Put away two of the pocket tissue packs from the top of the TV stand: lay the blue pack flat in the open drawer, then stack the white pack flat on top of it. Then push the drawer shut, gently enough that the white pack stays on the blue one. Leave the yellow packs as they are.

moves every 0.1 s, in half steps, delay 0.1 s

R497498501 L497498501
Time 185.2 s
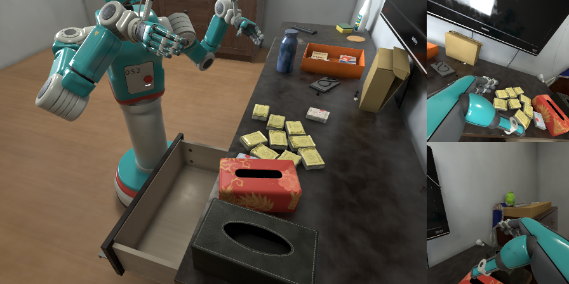C541 R485542374593535493506467406064t510492581i514569582m503570583r492570580l481569568e418571372 L528568458495533406402481498063t510508581i514431582m503430583r492430580l481431568e486600498

Lt500501500i500498500
Lt500505498i500493497m500496498r500498499
Lt500511494i500488493m500490494r500493496l500496498
Lt499514491i500482488m500487492r500487492l499492494
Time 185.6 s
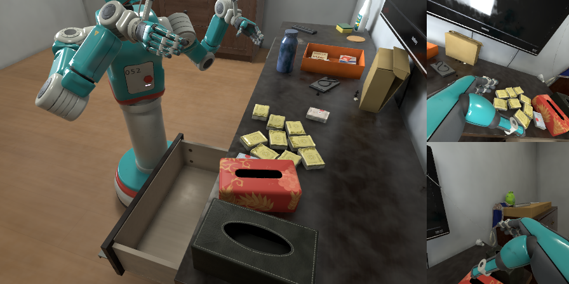C541 R485542374593535493506467406064t510492581i514569582m503570583r492570580l481569568e418570372 L528568458495533406402481498063t510509581i514429582m503430582r492429580l481431568e486600498

Lt500513491i500488492m500488492r500486491l498488489
Lt500508493i500491493m500490493l498488488
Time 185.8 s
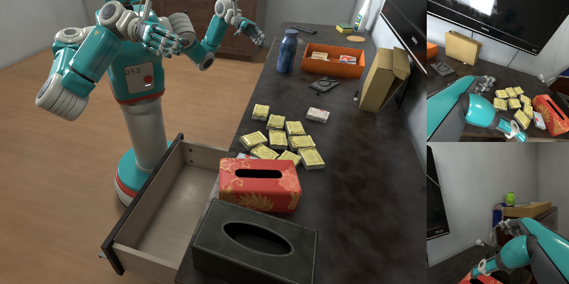C541 R485542374593535493506467406064t510492581i514569582m503570583r492570580l481569568e418570372 L528568458495533406402481498063t510517577i514421577m503422578r492424577l481429566e486600498

Li500495494r500493495
hold
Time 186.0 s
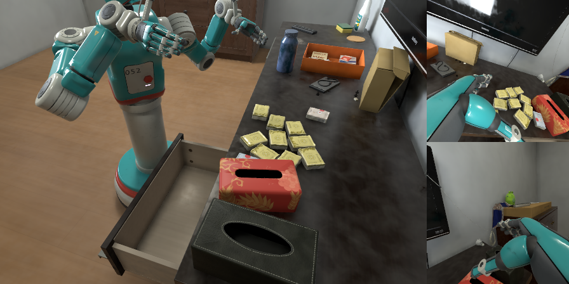C541 R485542374593535493506467406064t510492581i514569582m503570583r492570580l481569568e418570372 L528568458495533406402481498063t510524572i514415574m503415573r492415571l480421560e486600498

Lr500498498
hold
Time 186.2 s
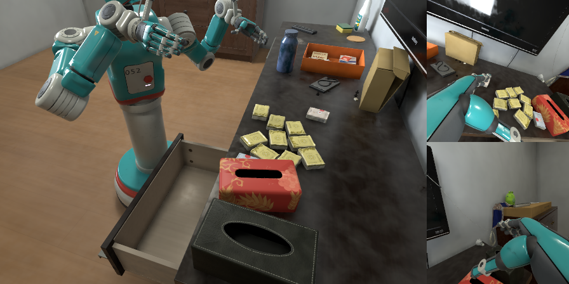C541 R485542374593535493506467406064t510492581i514569582m503570583r492570580l481569568e418570372 L528568458495533406402481498063t510525570i514413572m503412571r492412569l480418556e486600498

L504504495503502495500t500496504i500511507m500511508r500512508l502510509
L514512484509508489500t500489508i500518510m500512508l502511510
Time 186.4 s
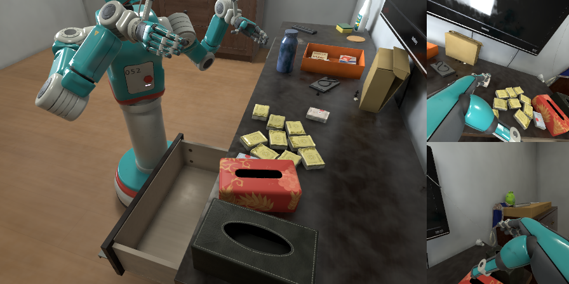C541 R485542374593535493506467406064t510492581i514569582m503570583r492570580l481569568e418570372 L528568458495533406402481498063t510525570i514413572m503412571r492412569l480418555e486600498

L523520473515514483500m500513508r500512508l501511509
L528524467519518478500t500491505m500509505r500508505l500506504
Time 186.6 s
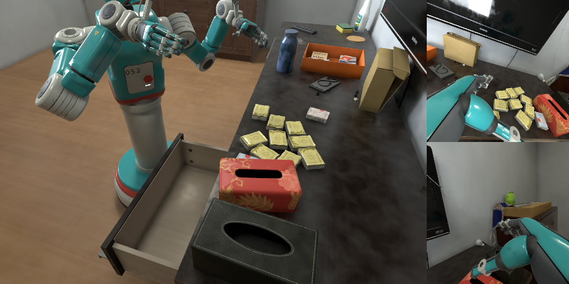C541 R485542374593535493506467406064t510492581i514569582m503570583r492570580l481569568e418570372 L529569457494536407401485500063t510521573i513423579m503420577r492420574l481425563e487600497

L527528460522518475500t500495503m500505503
L526528457522518475500t500497502m500504502r500505503
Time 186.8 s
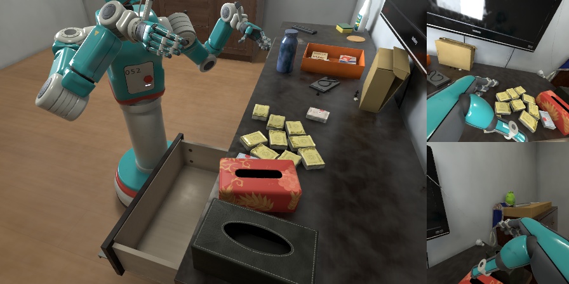C541 R485542374593535493506467406064t510492581i514569582m503570583r492570580l481569568e418570372 L532572453491543410400493506063t510515577i513432583m503426580r492425578l482431567e489600496

L523532449520518476500t500496502
L523540436520518476500t500496502i500499500m500501500r500502501
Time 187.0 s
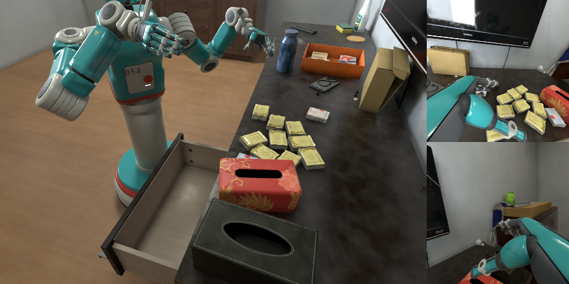C541 R485542374593535493506467406064t510492581i514569582m503570583r492570580l481569568e418570372 L535576449490551414401501512063t510512579i513433583m503428582r492428579l482433569e491600495

L520548423521518474500t500490502i500505501m500505501
L513550414521518474500t500498501i500498499m500501501
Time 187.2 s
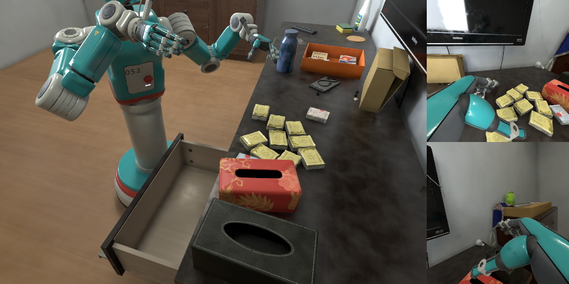C541 R485542374593535493506467406064t510492581i514569582m503570583r492570580l481569568e418570372 L538580442489558419402508520063t510510580i513433583m503429582r492430580l482433569e493601494

L500548410522518475500t500501500
L486546410522518475500t500503500
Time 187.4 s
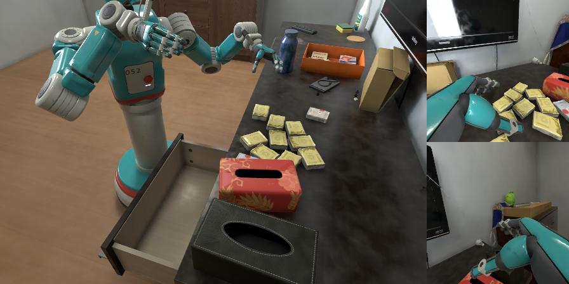C541 R485542374593535493506467406064t510492581i514569582m503570583r492570580l481569568e418570372 L540586433489565425405516527061t510505582i513436583m503432583r492430580l482433568e496601492

L473546411522518475500t500501500
L461544412521518474500
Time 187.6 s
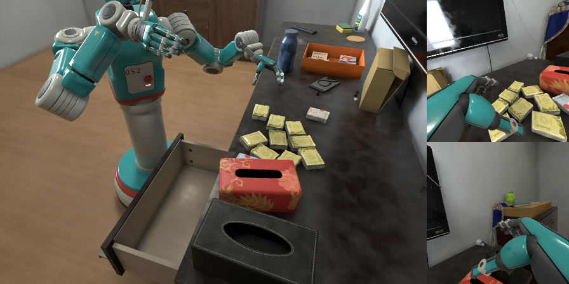C541 R485542374593535493506467406064t510492581i514569582m503570583r492570580l481569568e418570372 L539591423491572431409522535063t510508581i513432582m503431583r492430580l482432568e499601489

L451540416521520474500
L445536424522520475500
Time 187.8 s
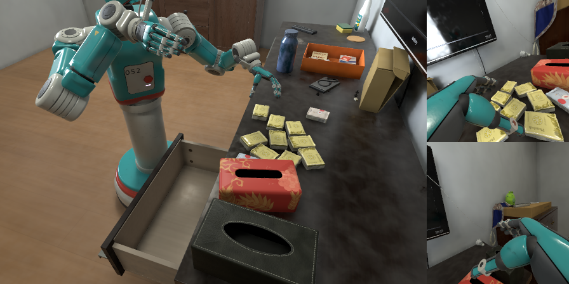C541 R485542374593535493506467406064t510492581i514569582m503570583r492570580l481569568e418570372 L535596414494578437414527543063t510508581i513431582m503430583r492430580l482432568e502601486

L441532438523520473500
L438526452523520473500
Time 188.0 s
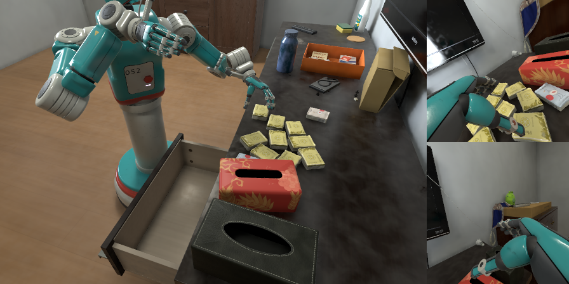C541 R485542374593535493506467406064t510492581i514569582m503570583r492570580l481569568e418570372 L530600406497583444420531551063t510508581i513431582m503430583r492430580l482432568e505601482

L439520461522520475500
L442518469522518475500
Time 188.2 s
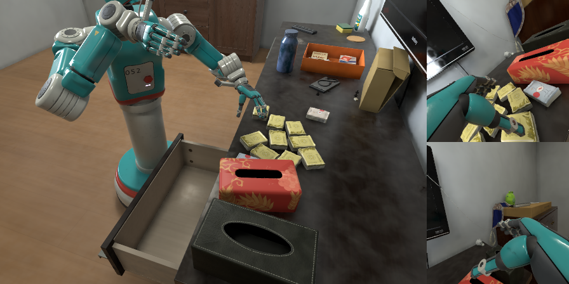C541 R485542374593535493506467406064t510492581i514569582m503570583r492570580l481569568e418570372 L524604400502587452427534560063t510508581i513431582m503430583r492430580l482432568e507602477

L452520469522518475500
L469528462522518477500
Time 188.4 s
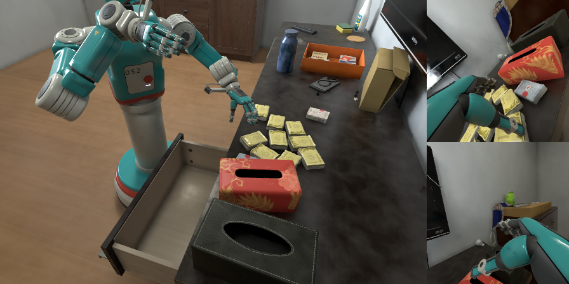C541 R485542374593535493506467406064t510492581i514569582m503570583r492570580l481569568e418570372 L518606397507591459435535567063t510508581i513431582m503430583r492430580l482432568e508603473

L487534457518518480500
L501532459514514484500
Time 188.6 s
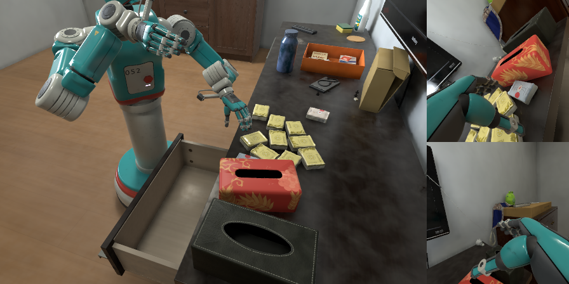C541 R485542374593535493506467406064t510492581i514569582m503570583r492570580l481569568e418570372 L514609393513593465442535574063t510508581i513431582m503430583r492430580l482432568e508604468

L507522470509508491500
L504510486
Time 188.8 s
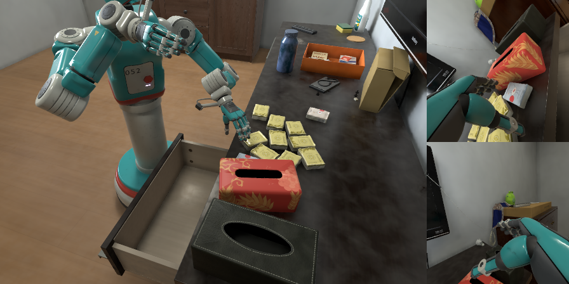C541 R485542374593535493506467406064t510492581i514569582m503570583r492570580l481569568e418570372 L515612389517594470449535579063t510508581i513431582m503430583r492430580l482432568e508604464

L501502498
hold
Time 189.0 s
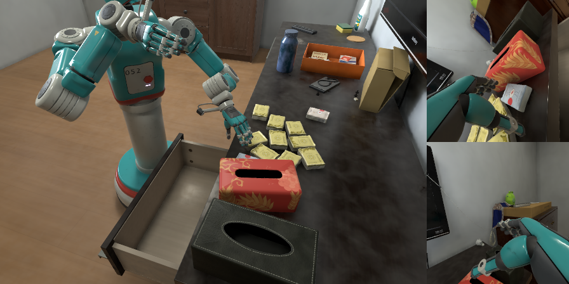C541 R485542374593535493506467406064t510492581i514569582m503570583r492570580l481569568e418570372 L515614387518594471450534580063t510508581i513431582m503430583r492430580l482432568e508604462

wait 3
L497496501
hold
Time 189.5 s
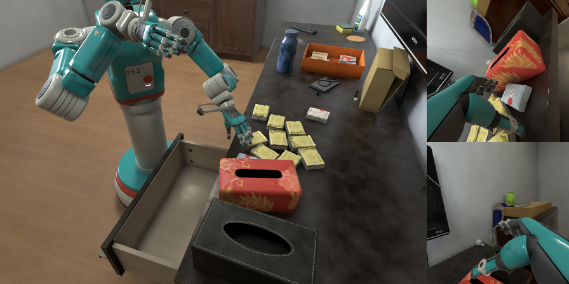C541 R485542374593535493506467406064t510492581i514569582m503570583r492570580l481569568e418570372 L516614387518594471450534580063t510508581i513431582m503430583r492430580l482432568e508604462

hold
hold
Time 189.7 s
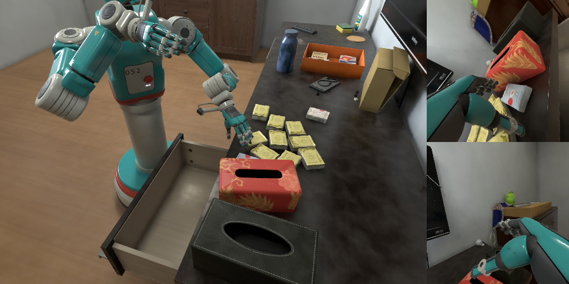C541 R485542374593535493506467406064t510492581i514569582m503570583r492570580l481569568e418570372 L515614387518594471450534580063t510508581i513431582m503430583r492430580l482432568e508604462

L501510498505500503500
L503522493513500506500
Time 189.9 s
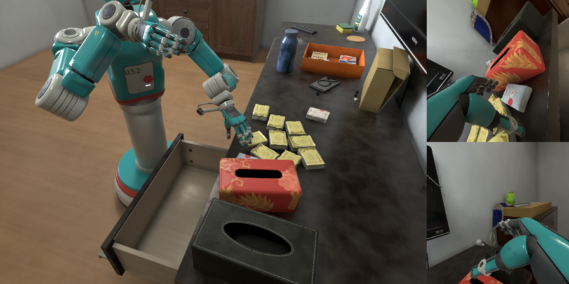C541 R485542374593535493506467406064t510492581i514569582m503570583r492570580l481569568e418570372 L515614387517594471450534580063t510508581i513431582m503430583r492430580l482432568e508604462

L505532489516500509500
L505538489516500509500
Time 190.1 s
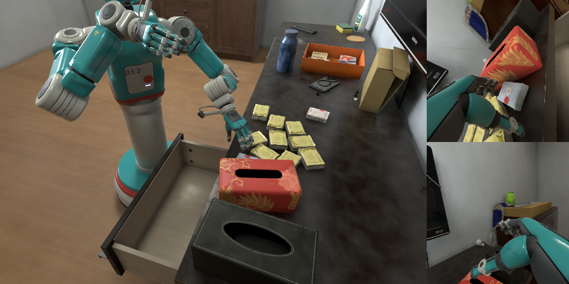C541 R485542374593535493506467406064t510492581i514569582m503570583r492570580l481569568e418570372 L516617386515596477449528582063t510508581i513431582m503430583r492430580l482432568e508604460

L503536495
L498526499504500502500
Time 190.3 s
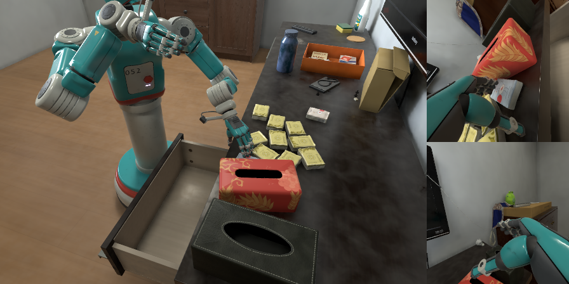C541 R485542374593535493506467406064t510492581i514569582m503570583r492570580l481569568e418570372 L517621385512598482448522583063t510508581i513431582m503430583r492430580l482432568e508605459

L483514508
L468504512
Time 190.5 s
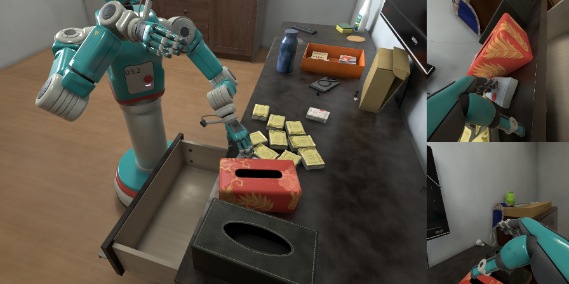C541 R485542374593535493506467406064t510492581i514569582m503570583r492570580l481569568e418570372 L516624385511598482448521583063t510508581i513431582m503430583r492430580l482432568e507605458

L458500514
L459496512
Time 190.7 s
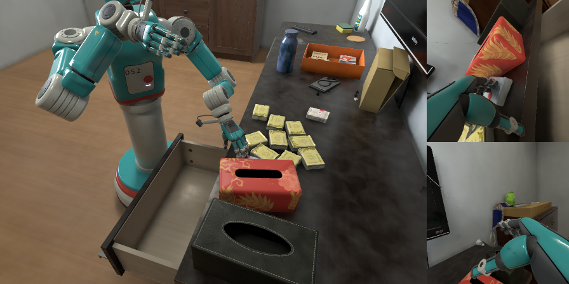C541 R485542374593535493506467406064t510492581i514569582m503570583r492570580l481569568e418570372 L512624386511598482448521583063t510508581i513431582m503430583r492430580l482432568e506606459

L474484508
L492470503499498502500t500503499i500495498m500494497r500494496l500493495
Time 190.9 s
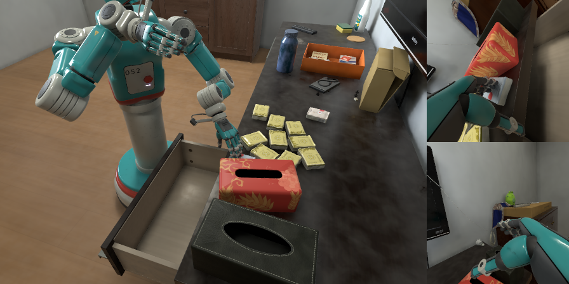C541 R485542374593535493506467406064t510492581i514569582m503570583r492570580l481569568e418570372 L509624387511598482448521583063t510508581i513431582m503430583r492430580l482432568e504608460

L502466496498492504500t500510495i500488493m500489494r500488492l499489492
L505472494497484507500t501512493m500489493r500489493
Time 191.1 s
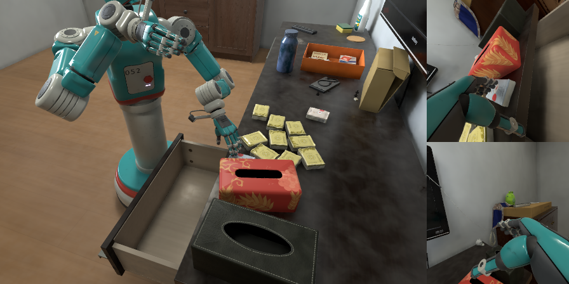C541 R485542374593535493506467406064t510492581i514569582m503570583r492570580l481569568e418570372 L508620387511598482447521582063t510509581i514429581m503428582r492427579l482430566e505607459

L507478490493476510500
L509484491492472512500t500504497
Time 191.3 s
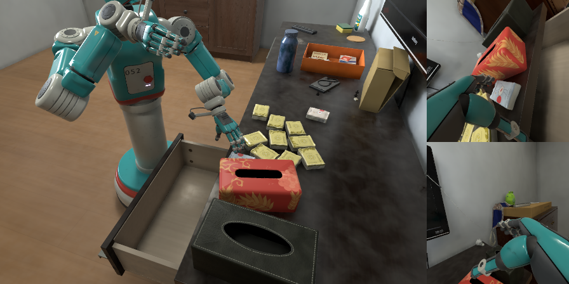C541 R485542374593535493506467406064t510492581i514569582m503570583r492570580l481569568e418570372 L509618386509598481441520578063t510517576i514421576m503420577r492419574l481423561e504607457

L509488489493470515500t498501499l500498498
L509490489493470515500t499501499
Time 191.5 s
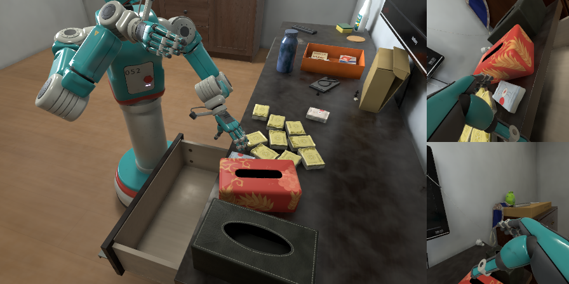C541 R485542374593535493506467406064t510492581i514569582m503570583r492570580l481569568e418570372 L510616385506598480432519571063t510519575i514419575m503419576r492418573l481422560e503608454

L508488488493470515500
L508488488494470513500
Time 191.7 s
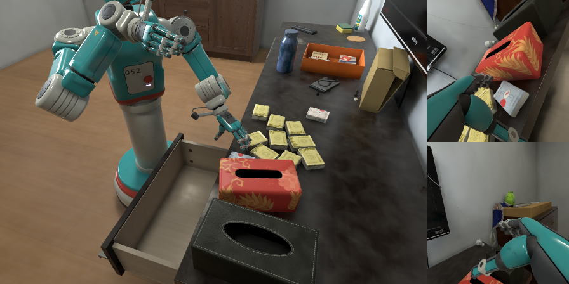C541 R485542374593535493506467406064t510492581i514569582m503570583r492570580l481569568e418570372 L511616384503597478423517562063t509520575i514419575m503418576r492418573l481421559e502609451

L509490489494472513500
L509492491493478510500
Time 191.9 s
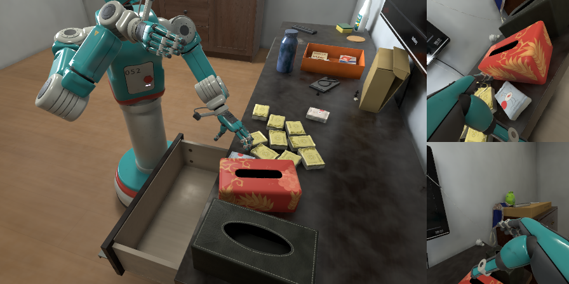C541 R485542374593535493506467406064t510492581i514569582m503570583r492570580l481569568e418570372 L512614382501597476416514553063t510520574i514419575m503418576r492418573l481421559e500609448

L504494495496486505500
hold
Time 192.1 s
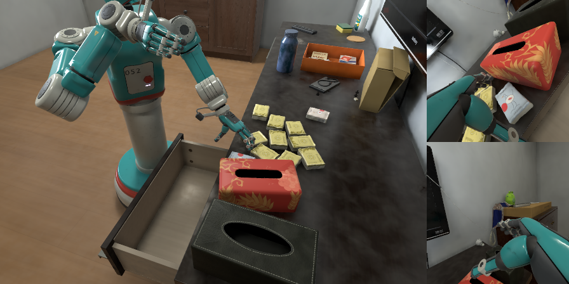C541 R485542374593535493506467406064t510492581i514569582m503570583r492570580l481569568e418570372 L513614381499596474412512547063t510520574i514419575m503418576r492418573l481421559e499609446

hold
L497498501
L500498500502500501500
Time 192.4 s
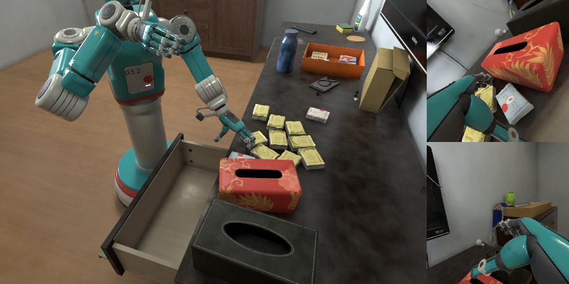C541 R485542374593535493506467406064t510492581i514569582m503570583r492570580l481569568e418570372 L513614381500596474412512545063t510520574i514419575m503418576r492418573l481421559e499609445

L510500493508498506500
L518502484514496508500
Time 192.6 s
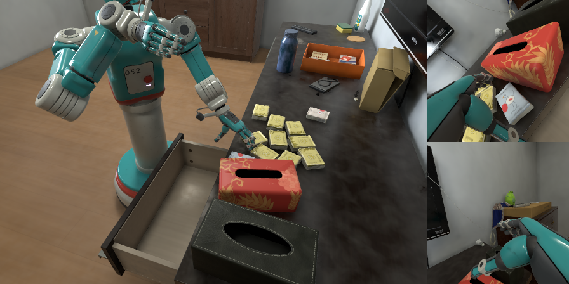C541 R485542374593535493506467406064t510492581i514569582m503570583r492570580l481569568e418570372 L513614381499597475411511545063t510520574i514419575m503418576r492418573l481421559e499609445

L522512481516494509500
L523524484515494507500
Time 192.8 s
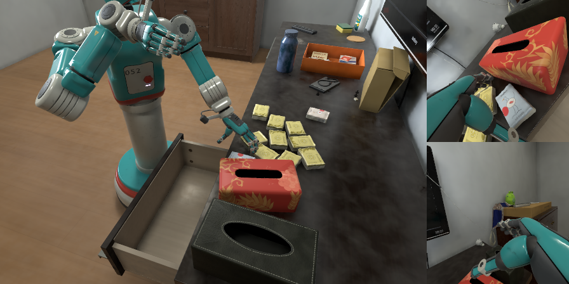C541 R485542374593535493506467406064t510492581i514569582m503570583r492570580l481569568e418570372 L516614379496598480410505544063t510520574i514419575m503418576r492418573l481421559e499608442

L513534491509496504500
L503540499
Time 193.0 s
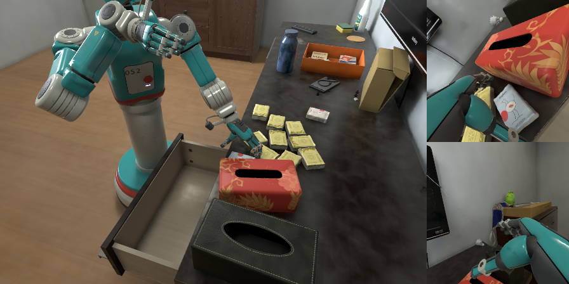C541 R485542374593535493506467406064t510492581i514569582m503570583r492570580l481569568e418570372 L518618377494599485409501542063t510520574i514419575m503418576r492418573l481421559e500606439

L499538502
L499532502
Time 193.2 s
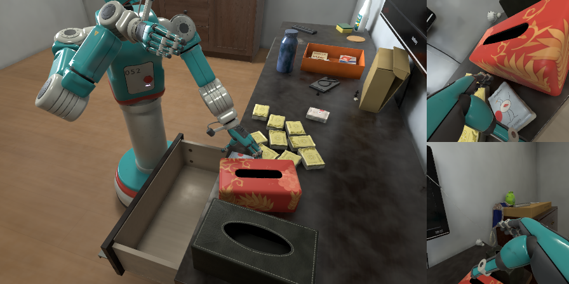C541 R485542374593535493506467406064t510492581i514569582m503570583r492570580l481569568e418570372 L518622377493599486409500542063t510520574i514419575m503418576r492418573l481421559e499607439

L499518502
hold
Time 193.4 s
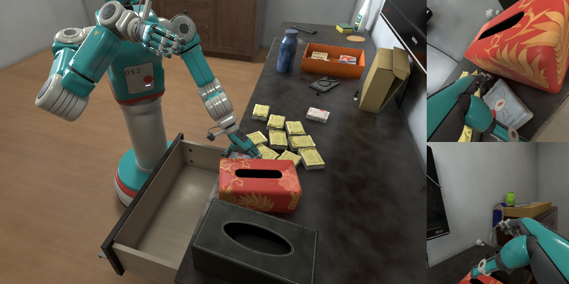C541 R485542374593535493506467406064t510492581i514569582m503570583r492570580l481569568e418570372 L518625377493599486409500542063t510520574i514419575m503418576r492418573l481421559e498608440

hold
Lt500497502i500506504m500506504r500506504l501505505
L497498501t500488507i500512507m500512507r500512507l501511509
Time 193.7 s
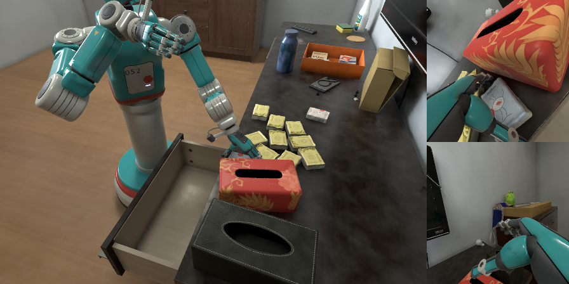C541 R485542374593535493506467406064t510492581i514569582m503570583r492570580l481569568e418570372 L518626377493599486409500542063t510520574i514419575m503418576r492418573l481421559e498608441

Lm500512507r500512507
Lt500490505i500506503m500505503r500506503l500508506
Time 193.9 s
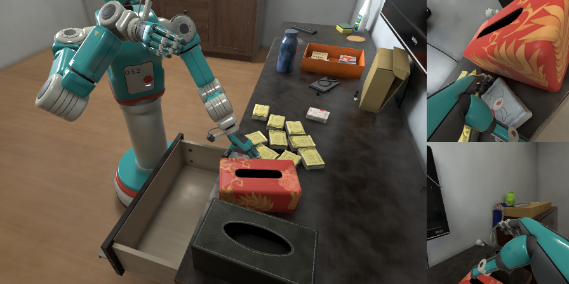C541 R485542374593535493506467406064t510492581i514569582m503570583r492570580l481569568e418570372 L518626377493599486409500542063t510517576i514424578m503423579r492423576l481425563e498608441

L499498502t500494502i500504502m500505501r500505501
Lt500494502i500501500m500501500r500505500l500503502
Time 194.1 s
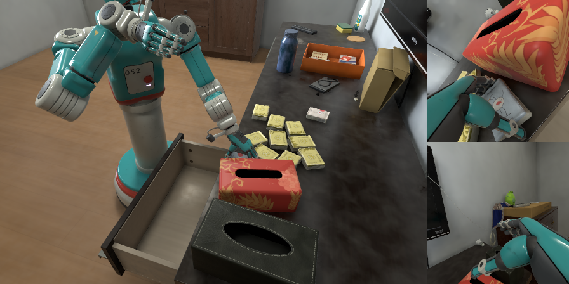C541 R485542374593535493506467406064t510492581i514569582m503570583r492570580l481569568e418570372 L518626377493599486409500542063t510510581i514429581m503429582r492429580l482431567e498608441

L499496502t500493502i500502501
L499488502i500503501m500501501l500502501
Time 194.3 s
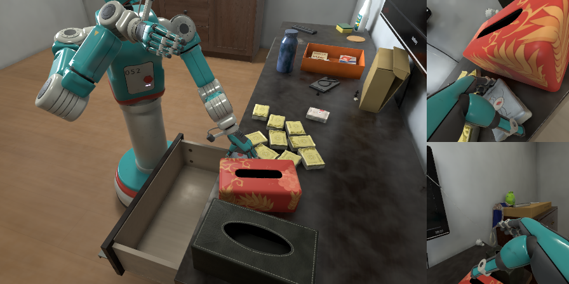C541 R485542374593535493506467406064t510492581i514569582m503570583r492570580l481569568e418570372 L518626377493599486409500542063t510507581i513429582m503431582r492431580l481433568e498608441

L499476502t500494501r500503501
L499462502t500494501i500502501m500502500r500503501l500502501
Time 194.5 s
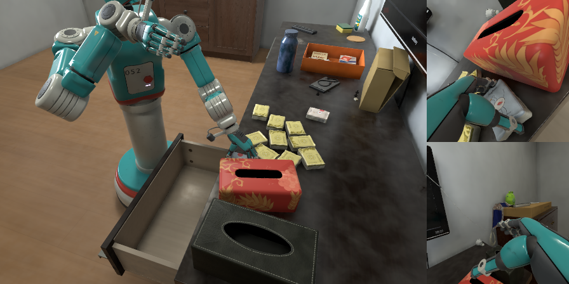C541 R485542374593535493506467406064t510492581i514569582m503570583r492570580l481569568e418570372 L518625377493599486409500542063t510505582i513431582m503431583r492433580l482434569e498608441

L499454502
L497456501i500502501m500502500r500503500
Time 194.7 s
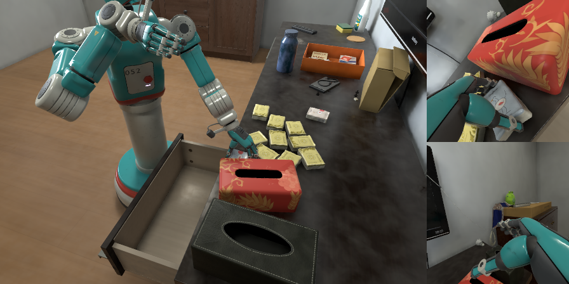C541 R485542374593535493506467406064t510492581i514569582m503570583r492570580l481569568e418570372 L518621377493599486409500542062t510504582i513432583m503432583r492434580l481435569e499607440

L497466501r500504500l500502501e512486488
L499482502t500497500
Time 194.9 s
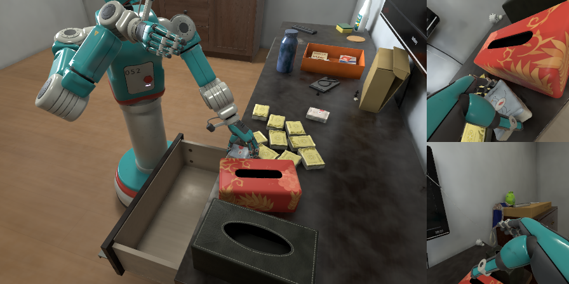C541 R485542374593535493506467406064t510492581i514569582m503570583r492570580l481569568e418570372 L518617377493599486409500542061t510503582i513432583m503432583r492434580l482436570e499606438

Lt500498500i501500500
hold
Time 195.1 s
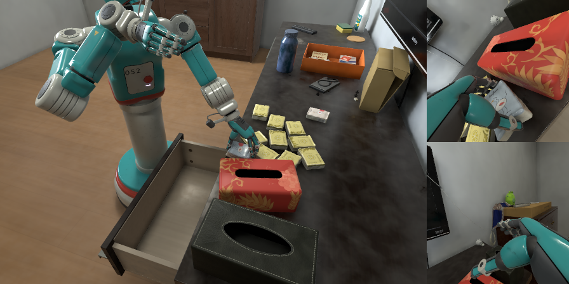C541 R485542374593535493506467406064t510492581i514569582m503570583r492570580l481569568e418570372 L518614377493599486409500542060t510504582i513433583m503433583r491435580l482437570e501605437

hold
L481496509500510500500t500497501
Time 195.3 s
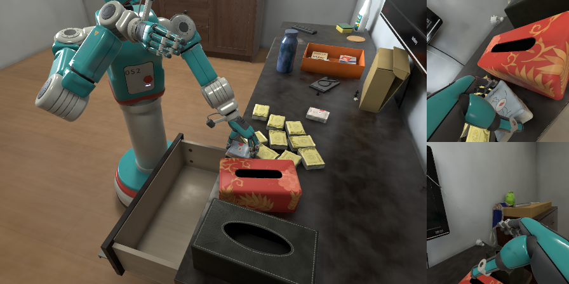C541 R485542374593535493506467406064t510492581i514569582m503570583r492570580l481569568e418570372 L518614377493599486409500542061t510505582i514433583m503433583r491436580l482437571e501605437

L463492518500522500500
L448490527500530500500t500497501
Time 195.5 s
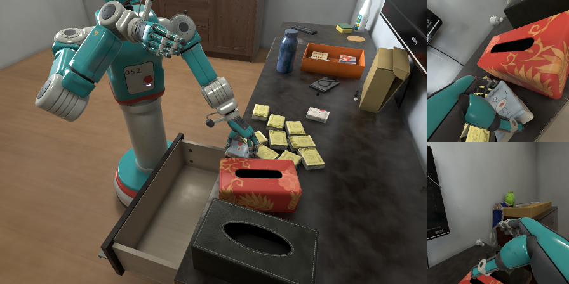C541 R485542374593535493506467406064t510492581i514569582m503570583r492570580l481569568e418570372 L517614378493599486410500544062t510505582i514433583m503433583r491436580l482437571e501605438

L440490530500534500500
L436492524500536500500t499497501
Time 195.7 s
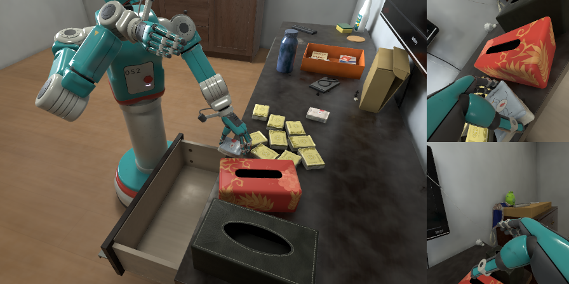C541 R485542374593535493506467406064t510492581i514569582m503570583r492570580l481569568e418570372 L512613380492599487416500554062t511506582i514433583m503433583r491436580l482437571e500606441

L441496515500536500500
L453498507500538500500
